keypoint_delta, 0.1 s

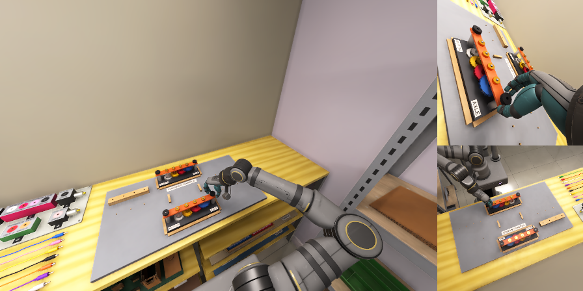R -26 528 418, -4 100 2, -84 -5 54, 30, tips 12 18 105, 20 60 105, 6 61 105. Base. Camera 625, 0 55 83, 100 0 0

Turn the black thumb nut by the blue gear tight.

R500499502506500517491500475t500500500i500500500m500500500
